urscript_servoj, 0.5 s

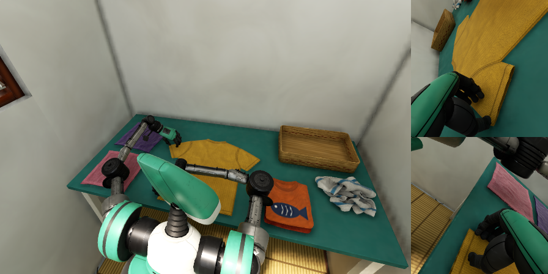R joints 123 9 -83 107 94 -59 10, 375 194 821, 0 0 -100, -2 100 0, 33, tips 15 23 124, 21 71 125, 4 71 125, -12 72 122, -28 74 109. L joints 115 45 -74 51 115 -83 -86, 721 298 824, 28 0 -96, -4 100 -2, 34, tips 15 -22 125, 21 -71 125, 4 -71 125, -12 -72 122, -28 -74 109. Torso joints 55. Base. Camera -134 -209 1651, 74 25 -62, 30 -95 -4
servoj([2.1422, 0.1496, -1.4530, 1.8686, 1.6462, -1.0269, 0.1701]) # right
rq_move(167) # right
set_thumb([0.015, 0.023, 0.124]) # right
set_index([0.021, 0.071, 0.125]) # right
set_middle([0.004, 0.071, 0.125]) # right
set_ring([-0.012, 0.072, 0.122]) # right
set_little([-0.028, 0.074, 0.109]) # right
servoj([2.0045, 0.7795, -1.2881, 0.8966, 2.0132, -1.4419, -1.4971]) # left
rq_move(164) # left
set_thumb([0.015, -0.022, 0.125]) # left
set_index([0.021, -0.071, 0.125]) # left
set_middle([0.004, -0.071, 0.125]) # left
set_ring([-0.012, -0.072, 0.122]) # left
set_little([-0.028, -0.074, 0.109]) # left
set_torso([0.055])
set_base([0.000, 0.000, 0.0000])

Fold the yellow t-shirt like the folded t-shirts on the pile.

servoj([2.1416, 0.1489, -1.4538, 1.8677, 1.6451, -1.0268, 0.1699]) # right
set_thumb([0.015, 0.022, 0.124]) # right
set_index([0.021, 0.071, 0.126]) # right
set_little([-0.027, 0.074, 0.109]) # right
servoj([2.0059, 0.7815, -1.2868, 0.8992, 2.0126, -1.4430, -1.4951]) # left
rq_move(165) # left
set_thumb([0.015, -0.023, 0.125]) # left
set_middle([0.004, -0.071, 0.126]) # left
set_little([-0.027, -0.074, 0.109]) # left
